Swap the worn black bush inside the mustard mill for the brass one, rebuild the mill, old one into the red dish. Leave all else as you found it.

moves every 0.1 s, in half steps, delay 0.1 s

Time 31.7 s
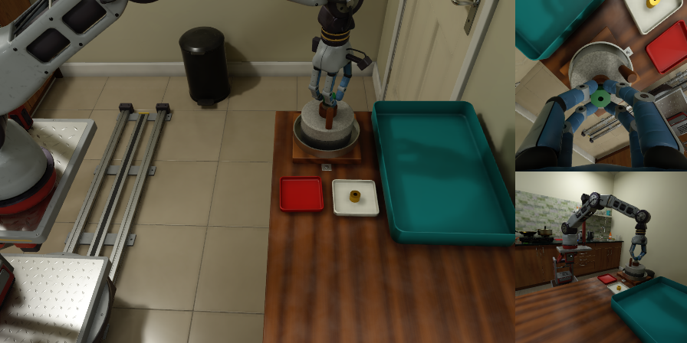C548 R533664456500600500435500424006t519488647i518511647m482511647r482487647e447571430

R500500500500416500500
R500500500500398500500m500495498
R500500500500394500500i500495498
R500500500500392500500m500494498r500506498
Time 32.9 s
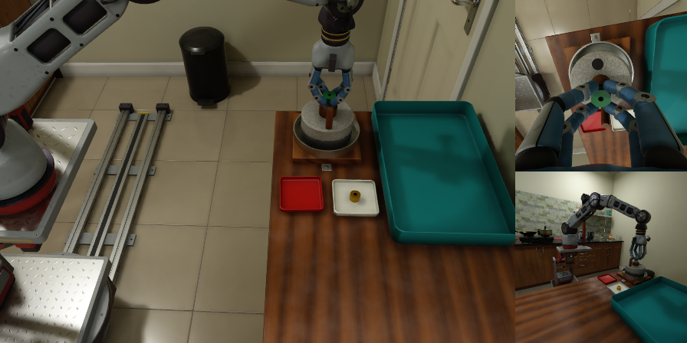C548 R533664456500600500600500491006t519489646i518511646m482510647r482488646e447571430

R497500499500394500500
R497500499500394500500
R499500498500392500500
R499500498499392503500
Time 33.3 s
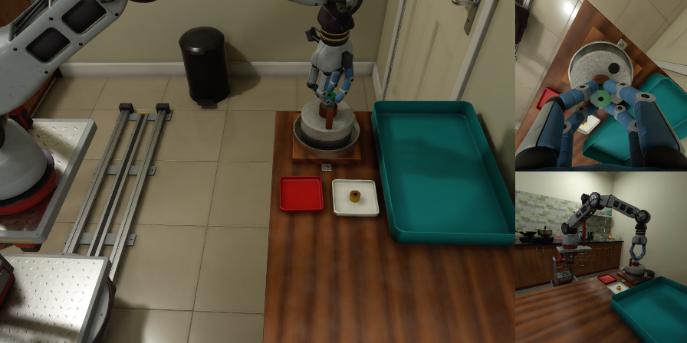C548 R533664456501600500577499564006t519490646i518511646m482510647r482488646e447571430

R499500498499394503500
R499500498500394500500
R499500498500392500500
R499500498500392500500t500502499i500492497
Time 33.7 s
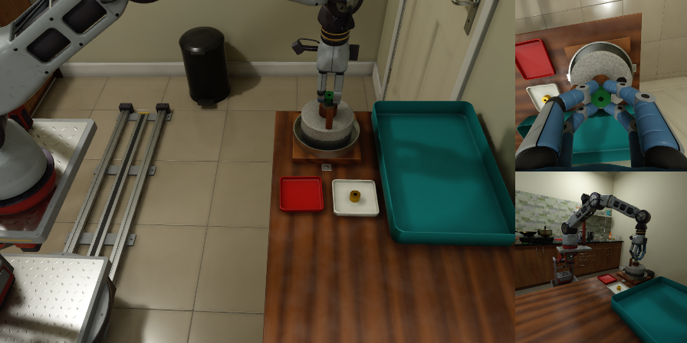C548 R533664456500600500509500600006t519490646i518511646m482510647r482488646e447571430

R499500498500392500500
R499500498500394500500
R499500498500394500500
R499500498498392501500
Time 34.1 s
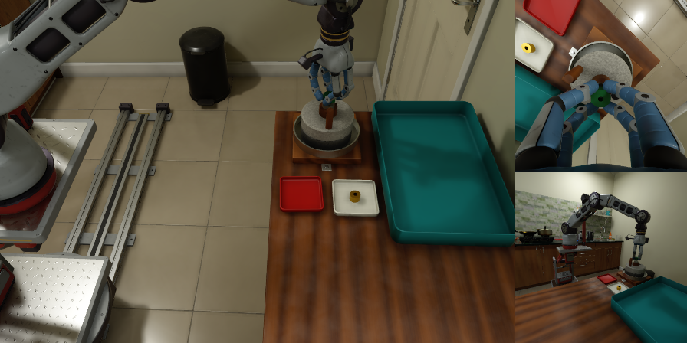C548 R533664456501600500435500576006t519489646i518511646m482510647r482488646e447571430

R501500497498392501500
R502502499500392500500i500493497
R502500499500400500500
R500500500500438500500i500494498
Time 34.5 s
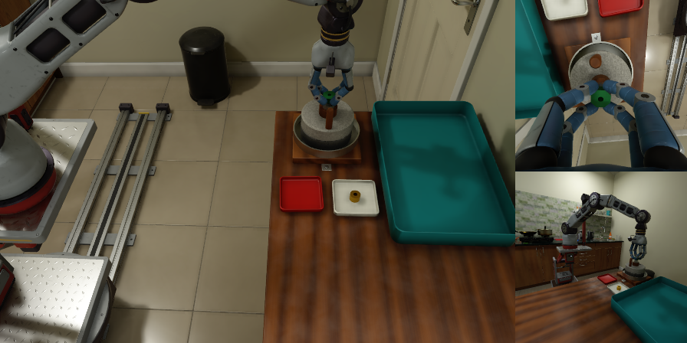C548 R533664456500600500400500508005t519489646i518511646m482510647r482488646e447571430

R500502500500476500500
hold
hold
R502500499500502500500i500495498m500496498r500505498
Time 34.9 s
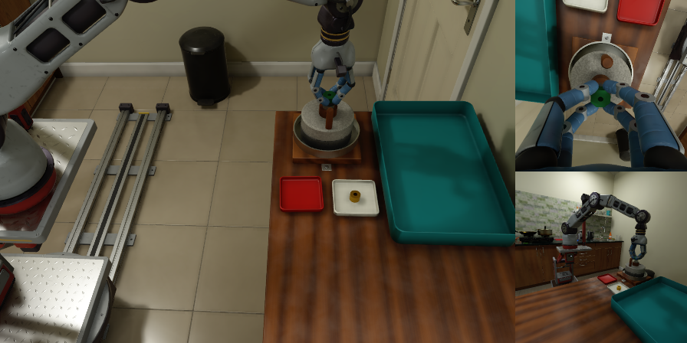C548 R533664456500600500401500489006t519489646i518511646m482510647r482488646e447571430

R502500499500504500500t500501500i500498500m500498500r500502500
R502502499500512500500t500499500i500501500m500501500r500499500
R500502500500526500500
R500502500500556500500t500499500i500501500r500498500
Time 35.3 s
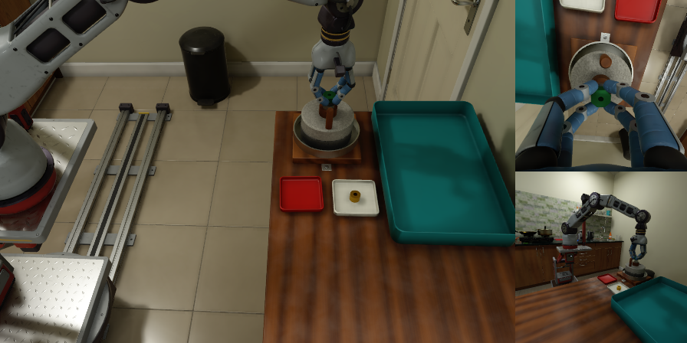C548 R533664456500600500400500495007t519488646i518511646m482512647r482487646e447571430

R500500500500588500500t500499500i500501500m500500499
R500500500498602501500t500497500i500503500m500502499r500496500
R500500500498606501500t500493500i500507500m500507499r500493500
R500500500500606500500i500508500m500509499r500493500
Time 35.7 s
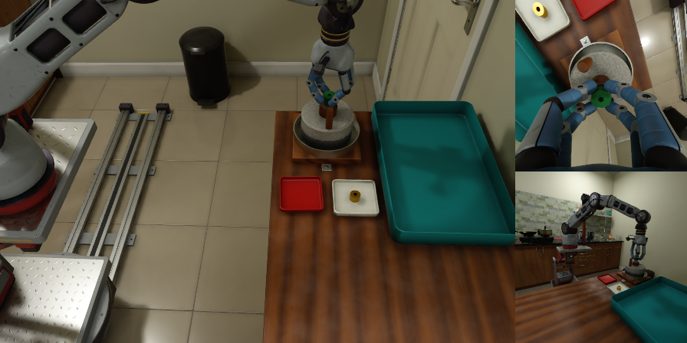C548 R533664456500600500417500555012t519486646i518513646m482514647r482484647e447571430

R500500500500606500500m500506500r500496500
R500500500500606500500m500502500r500499500
R500500500500604500500i500501500
R500498500499604498500
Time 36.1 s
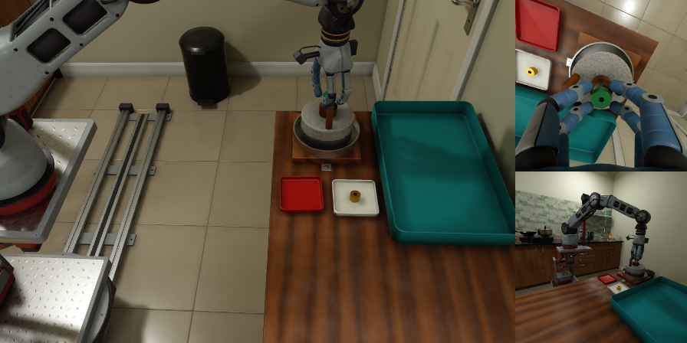C548 R533664456500600500480500598024t519480646i518520646m482521646r482479647e447571430

R500500500500606500500
R500500500500606500500
R502500499500606500500
R500500500500606500500
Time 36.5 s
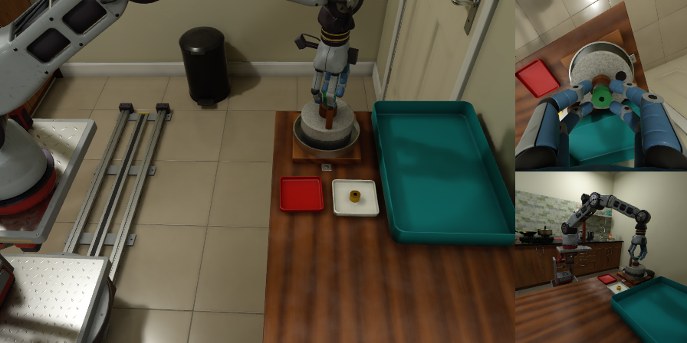C548 R533664456500600500554500584024t519480646i518520646m482520646r482480647e447571430

R500500500500606500500
R500500500500604500500
R500500500500604500500
R500500500500606500500
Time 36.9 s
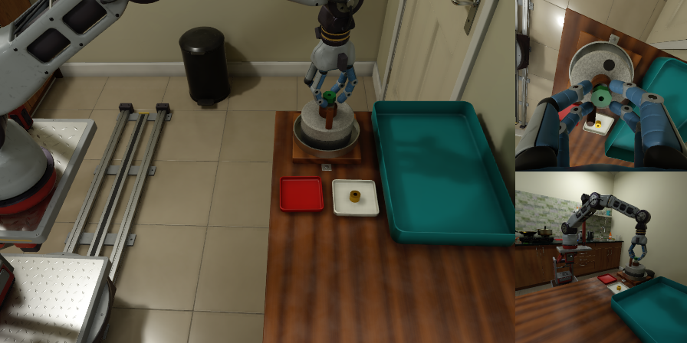C548 R533664456500600500598500522024t519480646i518520646m482520646r482480647e447571430

R500500500500606500500
R500500500500606500500
R500500500500606500500
R500500500499606498500
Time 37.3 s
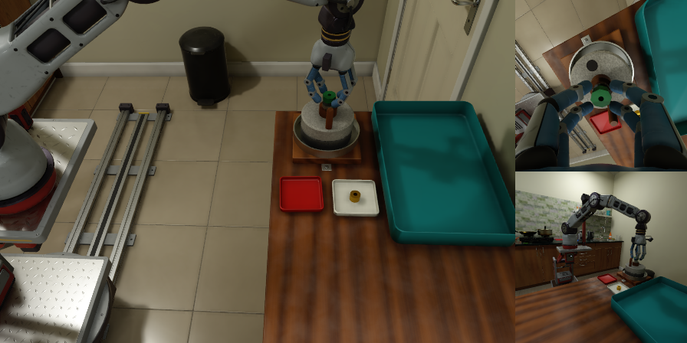C548 R533664456500600500584500446024t519480646i518520646m482520646r482480647e447571430

R500500500499604498500
R500500500500604500500
R500500500500606500500
R500500500500606500500
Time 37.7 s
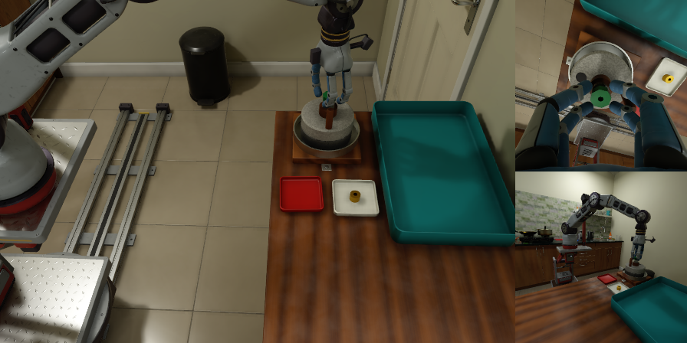C548 R533664456500600500523500403024t519480646i518520646m482520646r482480647e447571430

R498500501500606500500
R500500500500606500500
R500500500500598500500
R500500500500562500500
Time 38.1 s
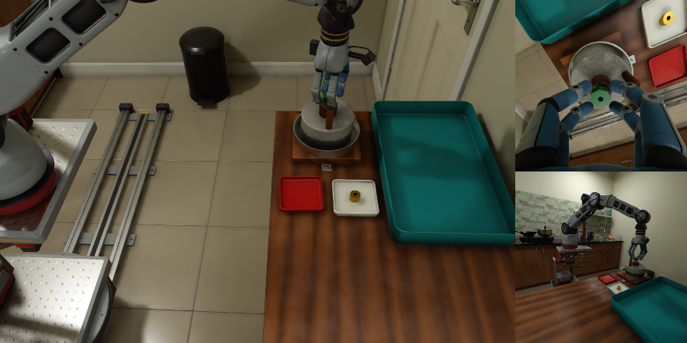C548 R533664456500600500448500415024t519480646i518520646m482520646r482480647e447571430

hold
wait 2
Rt499502500i500497500m500497500r500503500
Rt499504500i500496500m500496500r500505500
Ri500496500m500496500
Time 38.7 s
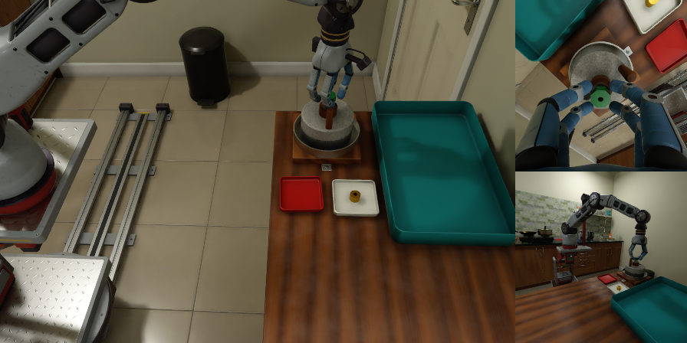C548 R533664456500600500433500425023t519480646i518520646m482520646r482480646e447571430

Rt500504500i500496500m500496500r500505500
Rt500504500i500496500m500496500r500505500
Ri500496500m500496500r500505500
Rt500504500i500495500m500496500r500505500
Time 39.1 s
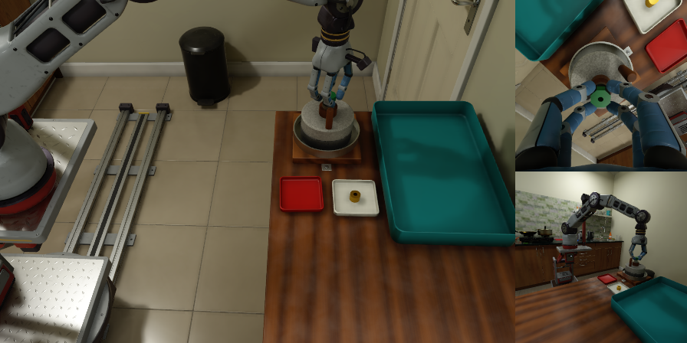C548 R533664456500600500434500425013t518486646i518515646m482515646r482486647e447571430

Rt500504500i500495500m500496500r500500499
Rt500499500i500495500m500496500r500499499
Rt500501499i500497499m500498499r500504498
Rt500504498i500495497m500495497r500509497
Rt500504499i500496498m500497498r500508498
R500500500500478500500
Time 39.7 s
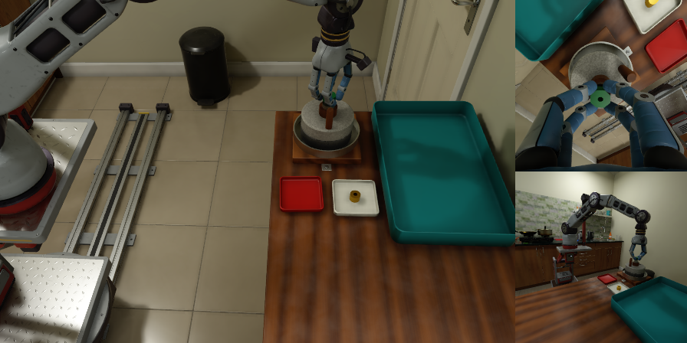C548 R533664456500600500434500425007t518487646i518511647m482511646r482487646e447571430

R500500500500436500500
R500500500500404500500
R500500500500394500500i500495498m500496499
R500500500500392500500t500503499i500494498r500507498
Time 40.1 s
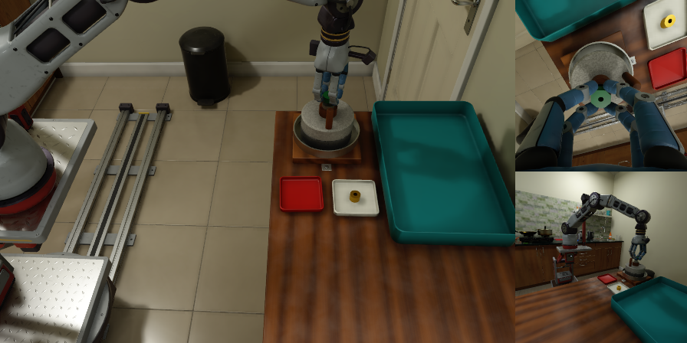C548 R533664456500600500468500405007t518488646i518511647m482511646r482488646e447571430

R500500500500392500500i500494497m500495498
R500500500500392500500
R500500500500392500500
R500500500500392500500
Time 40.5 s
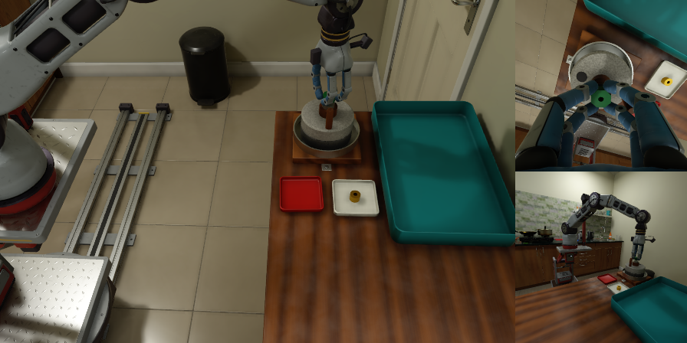C548 R533664456500600500545500411007t518489646i518511646m482511646r482488647e447571430

R500500500500392500500
R500500500500392500500
R500500500500392500500
R499500498500392500500
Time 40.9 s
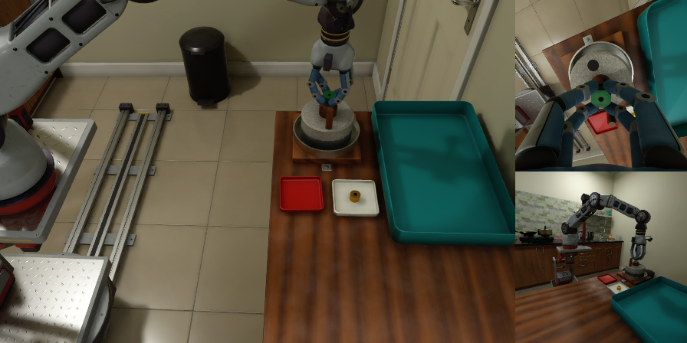C548 R533664456500600500595500470007t518489646i518511646m482511646r482488647e447571430

R499500498500392500500
R500500500498394501500
R500500500498394501500
R500500500500392500500
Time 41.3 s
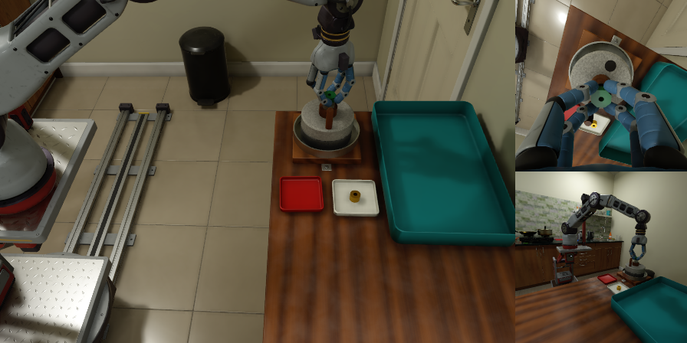C548 R533664456500600500588500547007t519489646i518512646m482511646r482489647e447571430

R500500500501392502500
R500500500500392500500
R500500500500392500500
R500500500500392500500
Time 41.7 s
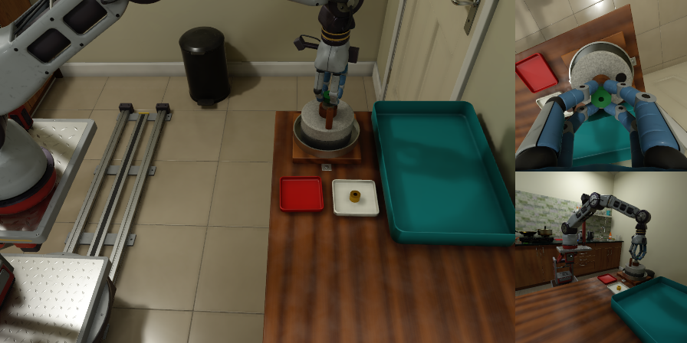C548 R533664456500600500529500596007t519489646i518512646m482511646r482489647e447571430

R500500500500392500500
R500500500500392500500
R499500498500392500500
R499502498500392500500
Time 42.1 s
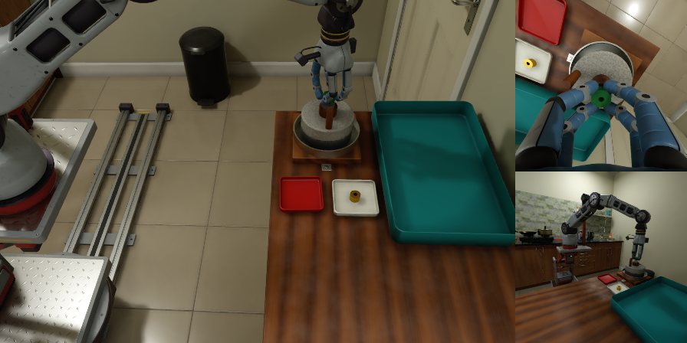C548 R533664456500600500452500588007t518489646i518512646m482511646r482489647e447571430

R500502500500392500500
R500500500498392501500
R500500500498394501500
R500502500501416502500
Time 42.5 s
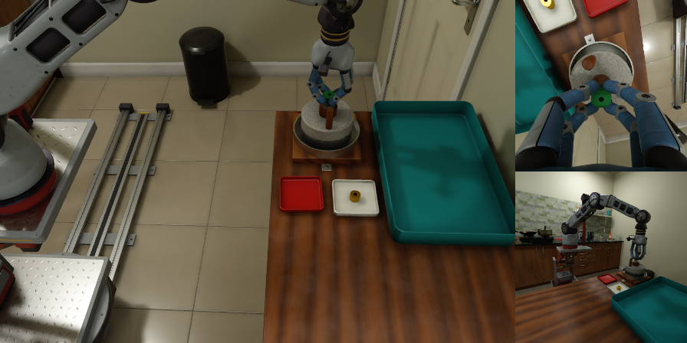C548 R533664456500600500404500527006t518489646i518512646m482511646r482489647e447571430

R499502498501458502500
hold
hold
Ri500495498m500497499r500505498
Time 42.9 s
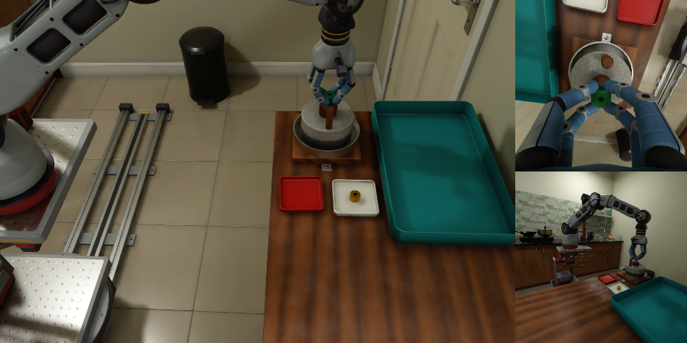C548 R533664456500600500401500489006t518489646i518511646m482511646r482489647e447571430

R500500500500504500500t500501500i500498500m500499500r500502500
R500500500500514500500t500499500i500501500m500501500r500499500
R500502500500526500500
R499502498500558500500t500499500i500501500m500501500r500499500
